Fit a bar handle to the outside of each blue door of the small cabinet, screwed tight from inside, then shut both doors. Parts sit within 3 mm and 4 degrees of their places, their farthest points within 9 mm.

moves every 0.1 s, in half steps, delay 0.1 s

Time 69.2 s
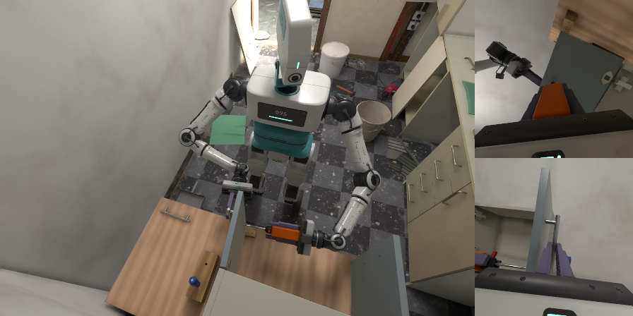C556 R476730338483473405402500518011e426728440 L512746331402499522481550416042e621735377

R502496501503500500500
hold
R503498500500498500500
R510498500500496500500 L492498507
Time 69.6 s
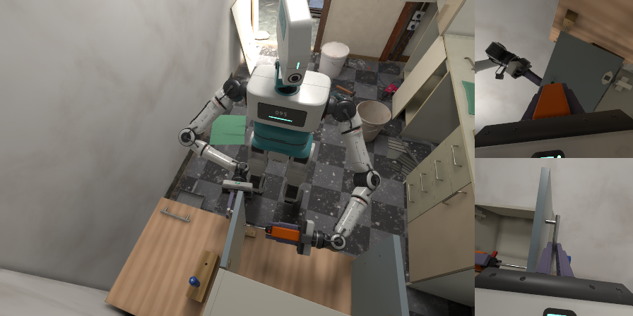C556 R477730338483474405402499518011e426728440 L512746331402499522481550416042e621735377

R518498499500494500500 L487498510500502500500
R527500501501490498500 L481496515500504500500
R536502500501488496500 L475496519
R543504500501486496500 L470496522499506502500
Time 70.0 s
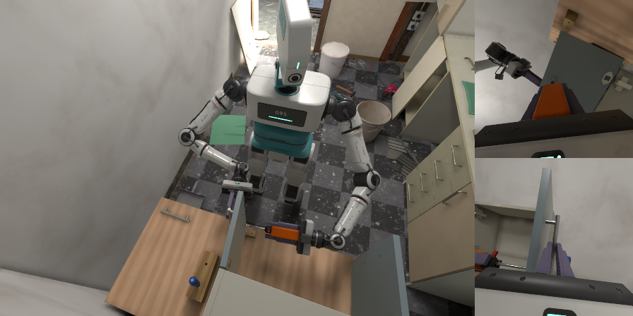C556 R477729338483474405402498518011e426728440 L511746331402500521481550416042e621735377

R547504501502484497500 L468496526
R548504499
L466494524
R548504499
